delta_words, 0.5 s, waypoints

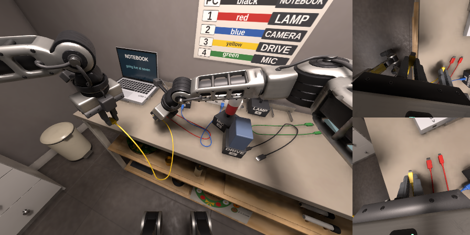R -83 363 361, -48 82 31, 54 0 84, 11. L -214 284 266, -9 99 7, 58 0 81, 15. Base. Head 0 46. Camera 421, 0 72 70, 100 0 0

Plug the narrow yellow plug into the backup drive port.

R right 69 up 90 near 59 cw 13 close 11 L left 38 up 49 near 5 cw 15 close 15 E499500
